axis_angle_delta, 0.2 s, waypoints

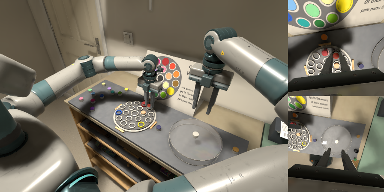R 560 -270 247, 0 0 -100, 0 -100 0, 44. L 636 23 67, 0 0 -100, 0 -100 0, 25. Base. Camera 54 -364 664, 64 47 -61, 58 -81 -1

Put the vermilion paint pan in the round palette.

right rotation: -1.00 -0.02 0.09 0.1
left position: 0.0 0.1 -1.0; gripper: 0.0
base: 0.0 0.0 0.0
